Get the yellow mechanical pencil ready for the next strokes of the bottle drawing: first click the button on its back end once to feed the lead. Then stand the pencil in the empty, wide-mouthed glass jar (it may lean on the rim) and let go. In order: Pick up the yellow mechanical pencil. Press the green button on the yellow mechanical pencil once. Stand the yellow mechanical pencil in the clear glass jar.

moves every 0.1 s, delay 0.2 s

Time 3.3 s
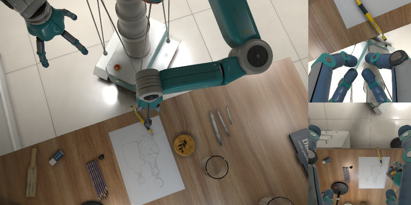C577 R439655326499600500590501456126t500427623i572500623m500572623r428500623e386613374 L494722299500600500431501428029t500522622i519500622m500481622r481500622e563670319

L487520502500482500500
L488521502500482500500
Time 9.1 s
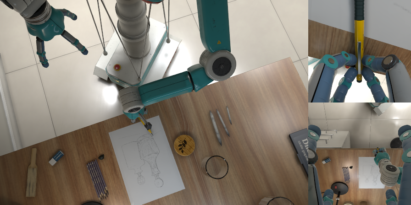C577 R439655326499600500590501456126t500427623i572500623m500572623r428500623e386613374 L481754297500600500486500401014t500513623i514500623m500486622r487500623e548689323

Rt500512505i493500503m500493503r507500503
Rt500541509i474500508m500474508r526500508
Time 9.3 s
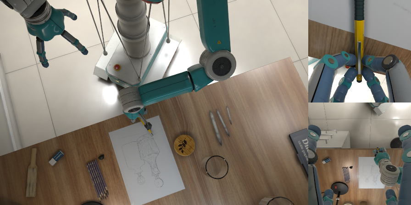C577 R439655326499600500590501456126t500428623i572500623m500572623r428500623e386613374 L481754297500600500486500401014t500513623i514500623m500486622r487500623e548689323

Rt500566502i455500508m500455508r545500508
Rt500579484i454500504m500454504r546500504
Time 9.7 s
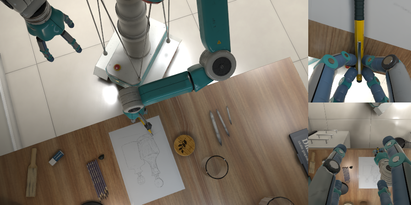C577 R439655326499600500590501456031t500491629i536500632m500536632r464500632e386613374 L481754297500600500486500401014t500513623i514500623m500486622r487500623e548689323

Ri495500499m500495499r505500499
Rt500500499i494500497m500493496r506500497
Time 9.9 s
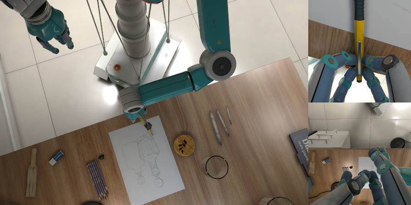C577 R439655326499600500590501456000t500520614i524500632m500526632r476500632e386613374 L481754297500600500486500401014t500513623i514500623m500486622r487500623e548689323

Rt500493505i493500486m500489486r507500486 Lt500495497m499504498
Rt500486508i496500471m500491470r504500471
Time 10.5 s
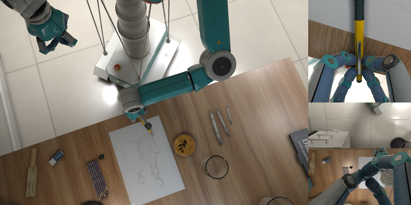C577 R439655326499600500590501456000t500504622i515500596m500517597r485500596e386613374 L481754297500600500486500401013t500512622i514500623m500486622r487500623e548689323

Ri503500497m500501497r497500497
R500500500 L500499501m499505499
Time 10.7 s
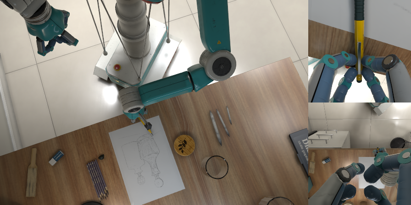C577 R439655326499600500590501456005t500500623i518500594m500519594r482500594e386613374 L481754297500600500486500401013t500512622i514500623m500486622r487500623e548689323

R501502498499501498500 L501494501m499505499
R503505496498501496500 L501488501500500501500m499505499
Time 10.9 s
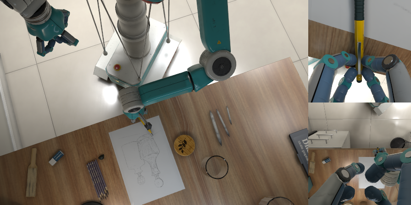C577 R438655326499600500590501456005t500500623i519500592m500519592r481500592e386613374 L481754297500600500486500401013t500512622i514500623m500486622r487500623e548689323

R505509492497502493500 L501479499500498504500m499505497
R507515487496504489500 L502473498500495508500t500496498i493499497m499506497r507499497
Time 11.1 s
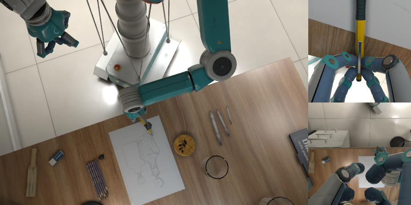C577 R439657324502600499590497456005t500500623i519500591m500519591r481500591e385614374 L481752297500600500486500401011t500511621i513500622m500486623r488500622e548689323

R509520484495505487500 L503471498500492511500t500495498i492499496m499508496r508499496
R511522483494505485500 L503470497500491514500t500494497i490499495m499509495r509499495
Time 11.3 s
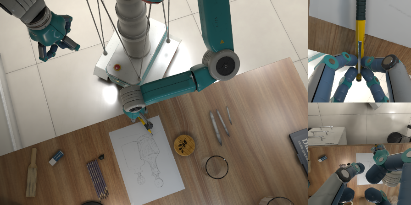C577 R441660321510599496588489453005t500500623i519500591m500519591r481500591e383618373 L481746296494600500489499401011t500511621i513500622m500487622r489500622e552687323

R513522482493505484500 L504470496500490515500t500493496i489499494m498510495r510499494
R514522483493505485500 L504470495500490515500t500492496i488499493m498511494r511499494
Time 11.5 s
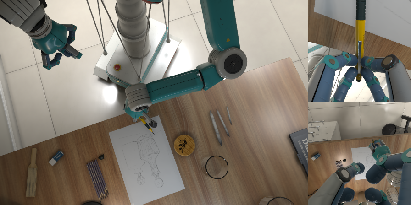C577 R443665317521597491584478451005t500500623i519500591m500519591r481500591e381623373 L482740296484599499496498400011t500511621i513500622m500487622r489500622e557686324

R515522484494505485500 L504471495500490515500t500492495i486499492m498513493r513499493
R515522483494505484500 L504471495501490515500t500491494i485499491m498514492r514499492
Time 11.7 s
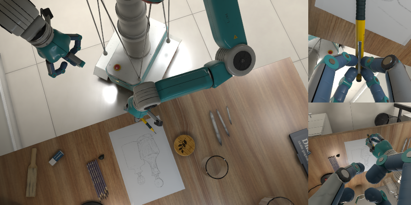C577 R447671313531594485579465449005t500500623i519500591m500519591r481500591e379629372 L482734294473596497504499400011t500511621i513500622m500487622r489500622e563684326

R516521484494505484500e496527499 L504471494501491515500t500491495i484500490m500516490r516500490
R517521485493505485500 L503471494500491515500
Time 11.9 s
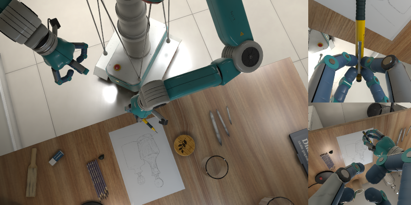C577 R450676309542589480572454448005t500500623i519500591m500519591r481500591e377636372 L483727293462592495512500401010t500510621i513500622m500487622r489500622e567684328

R518521485493505485500 L503472494500490515500
R519522486494505485500 L503473495500490515500
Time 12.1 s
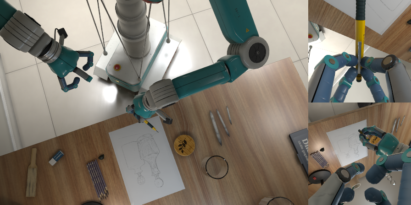C577 R454680305551582474564444448005t500500623i519500591m500519591r481500591e377641372 L483721291452587493519502402010t500510621i513500622m500487622r489500622e571682330

R518520486494506485500 L502472495500491515500
R519519487494505486500 L500473497500491514500
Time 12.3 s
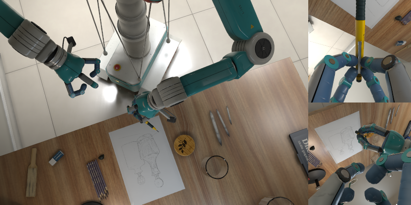C577 R459685302559574468555434449005t500500623i519500591m500519591r481500591e378649372 L483715290443582489526505404010t500510621i513500622m500487622r489500622e575682333

R517517489495504489500 L498477499500492512500
R515514491497503492500 L497482500500494509500
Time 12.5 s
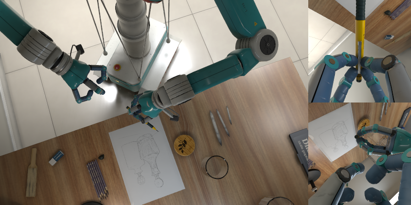C577 R463689299565566463546427450005t500500623i519500591m500519591r481500591e379656373 L483709289436575485532508406010t500510621i513500622m500487622r489500622e577683335

R511509494 L497488501500496506500
R507505496499500499500 L497492502500498504500
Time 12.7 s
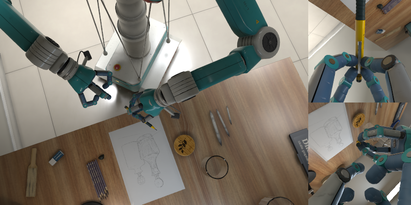C577 R466693297568561460540423450005t500500623i519500591m500519591r481500591e382660373 L482705289431570482536511407010t500510621i513500622m500487622r489500622e578683336

R504502499
hold
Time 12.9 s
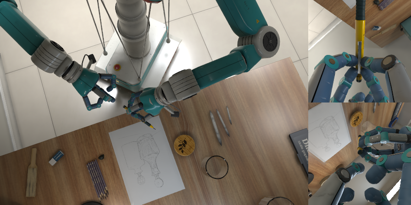C577 R468694295569560459539422451005t500500623i519500591m500519591r481500591e384661373 L481704289430568480538512408010t500510621i513500622m500487622r489500622e578684337

hold
hold
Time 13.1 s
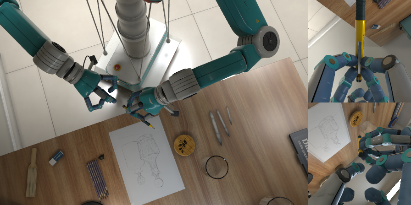C577 R468694295569560459539422451005t500500623i519500591m500519591r481500591e384662372 L481703289429568480538513408010t500510621i513500622m500487622r489500622e578684337

hold
hold
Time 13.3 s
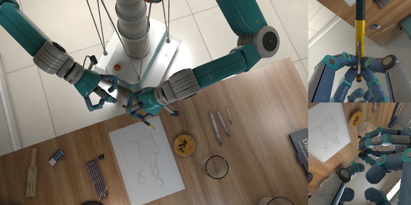C577 R468694295569560459539422451005t500500623i519500591m500519591r481500591e384662372 L481704289429568480537513408010t500510621i513500622m500487622r489500622e578684337

R500497501
hold
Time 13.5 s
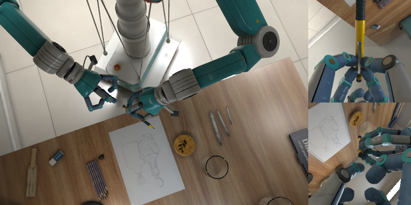C577 R468694295569560459539422451005t500500623i519500591m500519591r481500591e384662372 L481704289429568480537513408010t500510621i513500622m500487622r489500622e578684337

hold
hold
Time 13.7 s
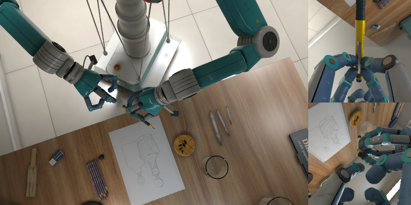C577 R468694295569560459539422451005t500500623i519500591m500519591r481500591e384661372 L481704289429568480537513408010t500510621i513500622m500487622r489500622e578684337

R502500501
R503501500
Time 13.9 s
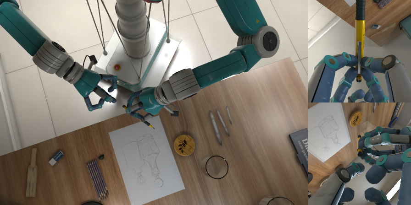C577 R468694295569560459539422451005t500500623i519500591m500519591r481500591e384661372 L481704289429568480537513408010t500510621i513500622m500487622r489500622e578684337

R504502499
R504502499
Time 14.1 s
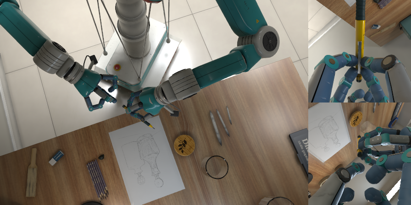C577 R469695295569560459539422451005t500500623i519500591m500519591r481500591e385662372 L481704289429568480537513408010t500510621i513500622m500487622r489500622e578684337

R505502500
R505503500
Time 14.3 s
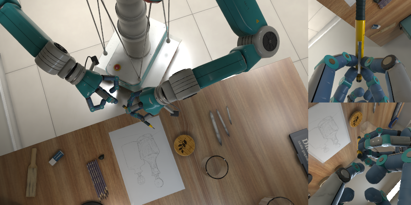C577 R470695295569560459539422451005t500500623i519500591m500519591r481500591e386662372 L481704289429568480537513408010t500510621i513500622m500487622r489500622e578684337

R505503499
R504502499
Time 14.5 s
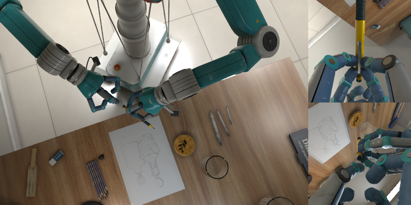C577 R471696295569560459539422451005t500500623i519500591m500519591r481500591e387662372 L481704289429568480537513408010t500510621i513500622m500487622r489500622e578684337

R504501499
R504502499
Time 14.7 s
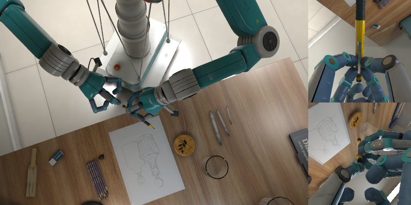C577 R472697294569560459539422451005t500500623i519500591m500519591r481500591e388663372 L481704289429568480537513408010t500510621i513500622m500487622r489500622e578684337

R504502499
R503501499
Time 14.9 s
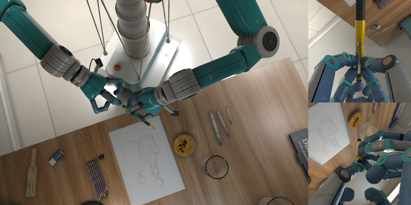C577 R473698294569560459539422451005t500500623i519500591m500519591r481500591e389663372 L481704289429568480537513408010t500510621i513500622m500487622r489500622e578684337

R502500499
R502499500
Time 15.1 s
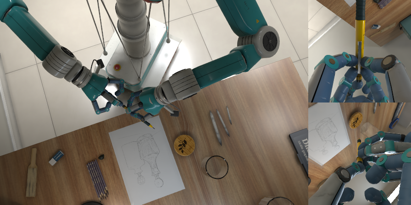C577 R473698294569560459539422451005t500500623i519500591m500519591r481500591e390663372 L481704289429568480537513408010t500510621i513500622m500487622r489500622e578684337

R502500500
R503500500 L500498501
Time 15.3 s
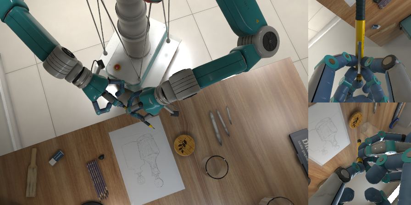C577 R473698293569560459539422451005t500501623i519500591m500519591r481500591e391663372 L481704289429568480538512408010t500510621i513500622m500487622r489500622e578684337

R503500499t500499500
R503500499
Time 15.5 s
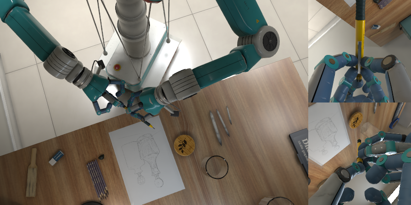C577 R474699293569560459539422451005t500501623i519500591m500519591r481500591e391664371 L481704289429568480538512408010t500510621i513500622m500487622r489500622e578684337

R500499501 L500499501
Rt500498501
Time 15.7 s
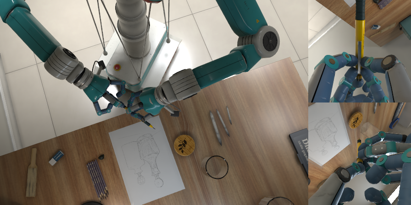C577 R474699293569560459539422451005t500501622i519500591m500519591r481500591e392664371 L481704289429568480538512408010t500510621i513500622m500487622r489500622e578684337

R500499501 L500498501
hold
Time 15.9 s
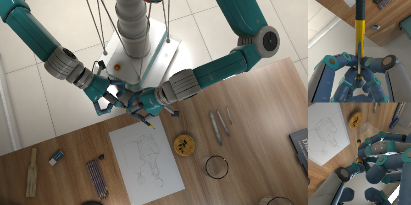C577 R474699293569560459539422451005t500501622i519500591m500519591r481500591e391664371 L482704289429568480538513408010t500510621i513500622m500487622r489500622e578684337

Rt500498502
hold
Rt500497502
R499497502
R496495504
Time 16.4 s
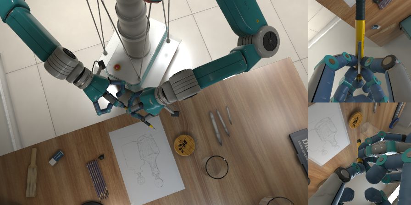C577 R474699293569560459539422451004t500501623i519500591m500519591r481500591e391664371 L482704289429568480538512408010t500510621i513500622m500487622r489500622e578684337

R493493505t500497501
R491491506t500501500
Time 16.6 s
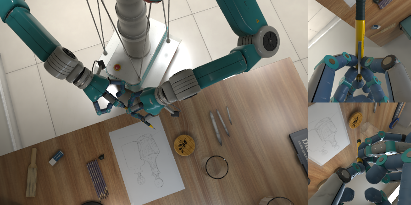C577 R473698294569560459539422451006t500499624i519500591m500519591r481500591e390663372 L481704289429568480537513408010t500510621i513500622m500487622r489500622e578684337

R494492505t500502499
R498496503
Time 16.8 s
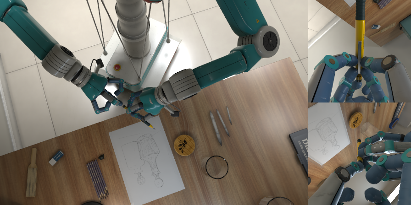C577 R472697295569560459539422451008t500498624i519500591m500519591r481500591e387663372 L481704289429568480537513408010t500510621i513500622m500487622r489500622e578684337

hold
hold
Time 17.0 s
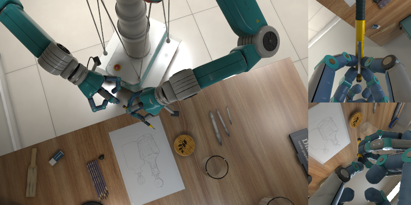C577 R470696295569560459539422451006t500500624i519500591m500519591r481500591e386663372 L481704289429568480537512408010t500510621i513500622m500487622r489500622e578684337

R499498501
R497495503 L504498498500498501500
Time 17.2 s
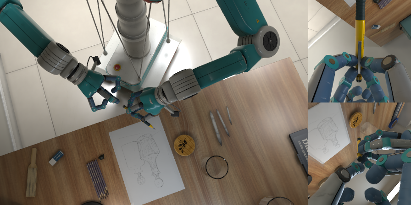C577 R470696295569560459539422451005t500500623i519500591m500519591r481500591e386663372 L482704289429568480537513408010t500510621i513500622m500487622r489500622e579684337

R493492506 L509496495501496502500
R487487510 L517494490502493504500
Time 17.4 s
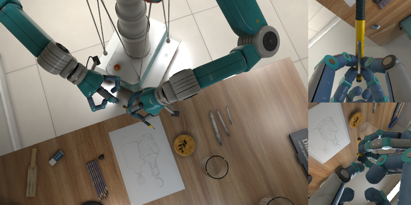C577 R470695296569560459539422451005t500500623i519500591m500519591r481500591e385662372 L482704288429568480538513409010t500510621i513500622m500487622r489500622e579684338

R482483514 L524493484502490506500
R481482518 L530492480503488508500
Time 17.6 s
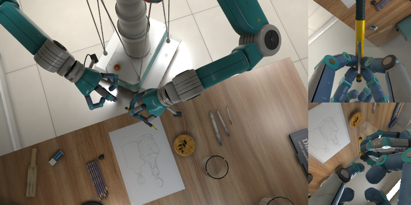C577 R467693298569560459539422451005t500500623i519500591m500519591r481500591e381661373 L485703286428566477543515411010t500510621i513500622m500487622r489500622e581684339

R482482520 L534491478504486509500
R483482522 L536491476504485510500
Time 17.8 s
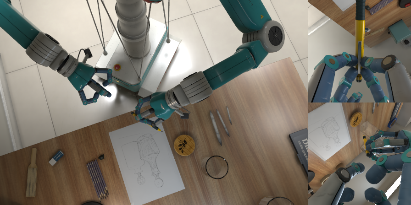C577 R463689301569560459539422451005t500500623i519500591m500519591r481500591e375660375 L492701281427562472549520415010t500510621i513500622m500487622r489500622e584683342

R484483523e474490511 L536491476503485510500
R485485523500500500500 L535492476503486509500
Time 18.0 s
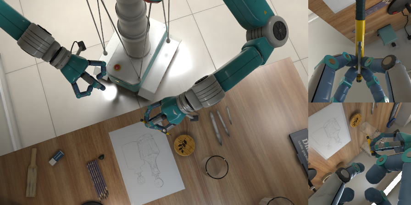C577 R459686306569560459539422451005t500500623i519500591m500519591r481500591e369658378 L500699275426558466557527422010t500510621i513500622m500487622r489500622e587683346

R487487522 L535493476504486509500
R489489520 L535493476504485510500
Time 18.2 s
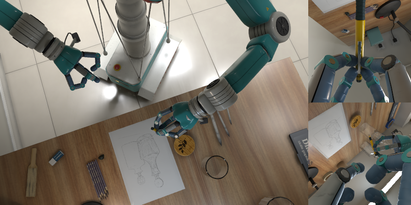C577 R456682311569560459539422451005t500500623i519500591m500519591r481500591e364656380 L507698270426554459563533430010t500510621i513500622m500487622r489500622e589684349

R491491518 L535494477503485510500
R494492514 L535494476503485509500
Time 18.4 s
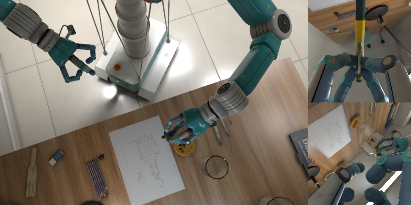C577 R453680315569560459539422451005t500500623i519500591m500519591r481500591e360655383 L515696264427550452568540438010t500510621i513500622m500487622r489500622e590684351

R496494511 L536495476504485509500
R497496508 L536496476504485510500
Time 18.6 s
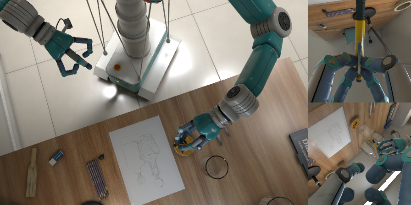C577 R451679319569560459539422451005t500500623i519500591m500519591r481500591e357654384 L523695258430546446571546447010t500510621i513500622m500487622r489500622e590685352

R498497505 L535498476503485510500
L534499476503485509500
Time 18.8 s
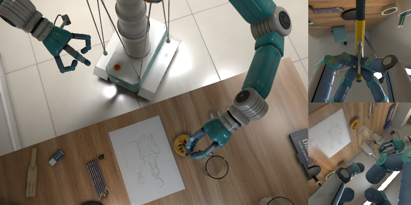C577 R451678320569560459539422451005t500500623i519500591m500519591r481500591e356654385 L531695253433543439573553457010t500510621i513500622m500487622r489500622e590685352

R500499501 L532501478504487508500
L528504481503489507500
